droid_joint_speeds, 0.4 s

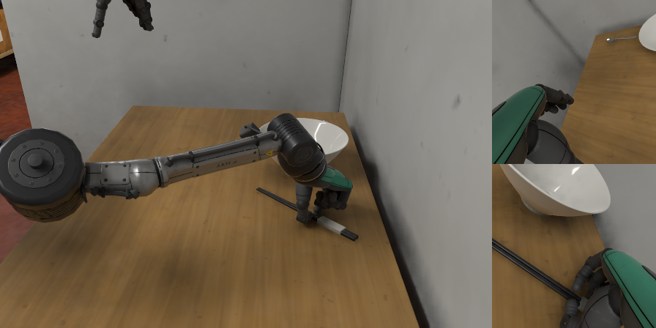R joints 73 43 -30 41 63 -59 -26, 696 -503 0, -1 -1 -100, 100 10 -1, 5, tips 18 31 107, 19 58 107, 7 44 65, -10 42 58, -22 41 52. L joints 114 13 -72 83 61 -97 64, 593 -37 277, 0 0 -100, -100 0 0, 96, tips 15 12 123, 21 -106 124, 4 -106 125, -13 -107 122, -28 -104 102. Torso joints 142. Camera 169 -911 462, 58 66 -47, 75 -66 1

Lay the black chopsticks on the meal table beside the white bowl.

[0.13, 0.18, 0.03, 0.22, 0.02, -0.30, 0.09, 0.73, -0.004, -0.034, 0.004, -0.006, 0.046, 0.002, 0.000, -0.001, 0.018, 0.000, -0.007, 0.009, -0.001, -0.003, 0.009, 0.00, 0.00, 0.00, 0.00, 0.00, 0.00, 0.00, 0.00, 0.000, 0.000, 0.000, 0.000, 0.000, 0.000, 0.000, 0.000, 0.000, 0.000, 0.000, 0.000, 0.000, 0.000, 0.000, 0.000]
